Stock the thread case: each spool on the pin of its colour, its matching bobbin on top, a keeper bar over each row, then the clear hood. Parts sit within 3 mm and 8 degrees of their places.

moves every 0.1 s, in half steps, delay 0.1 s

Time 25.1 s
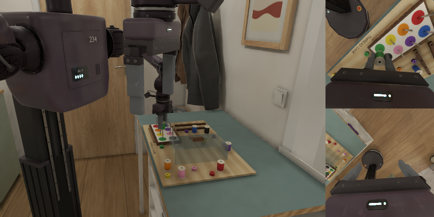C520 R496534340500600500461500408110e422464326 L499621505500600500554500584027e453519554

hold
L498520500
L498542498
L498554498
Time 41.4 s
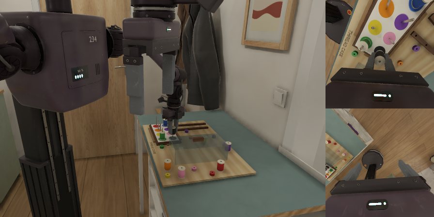C520 R496534339500600500461500408110e422463326 L512632508499600501574500567026e470519550

L496516499498500498514
L496504497
hold
hold
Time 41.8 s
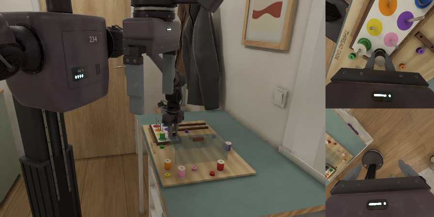C520 R495534340500600500461500408110e421463326 L512635508500600500574500567026e471519550

L498498500
hold
hold
hold
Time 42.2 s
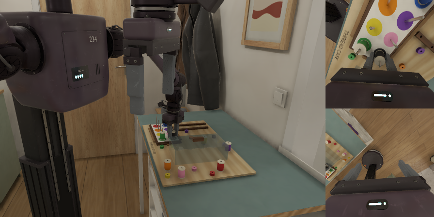C520 R496534339500600500461500408110e422463326 L512635508500600500574500567039e471519550

hold
hold
L498472500
L498446500
L498432500e464500508
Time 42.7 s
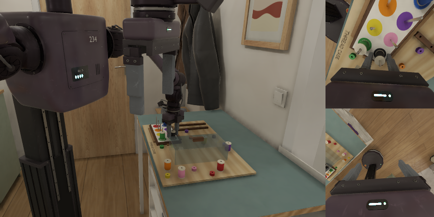C520 R496534339500600500461500408110e422463326 L512631508500600500574500567040e467518551

L498430498e468504507
L507446497e489502502
L521470495e517502495
L546498489e551504486
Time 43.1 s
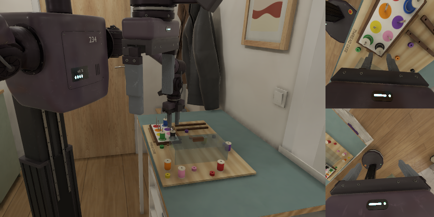C520 R495534339500600500461500408110e422464326 L513618508500600500574500567040e463518552

L571516485
L584526483
L586530483
L584526483
